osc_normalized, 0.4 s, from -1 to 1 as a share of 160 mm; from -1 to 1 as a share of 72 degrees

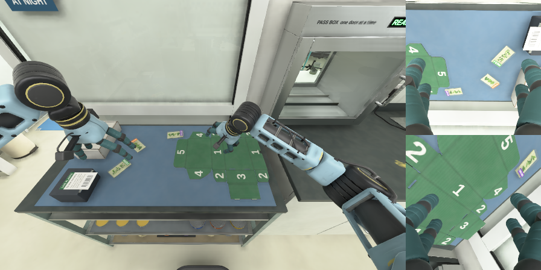R 561 -69 1070, 41 23 -88, 53 73 44, 86, tips 19 -49 131, 19 53 131, -19 53 131, -19 -51 131. L 412 281 1184, 14 -1 -99, 0 100 0, 112, tips 19 66 131, 19 -66 131, -19 -66 131, -19 66 131. Base. Head 0 45. Camera 135 1 1528, 71 0 -71, 0 -100 0

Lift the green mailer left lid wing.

[0.279, 0.424, -0.401, 0.156, -0.032, -0.148, -0.24, 0.000, 0.038, 0.000, 0.000, -0.042, 0.000, 0.000, -0.042, 0.000, 0.000, 0.034, 0.000, 0.000, 0.002, 0.000, 0.000, 0.000, 0.000, -1.00, 0.000, 0.000, 0.000, 0.000, 0.000, 0.000, 0.000, 0.000, 0.000, 0.000, 0.000, 0.000, 0.000, 0.000, 0.000, 0.000, 0.000]
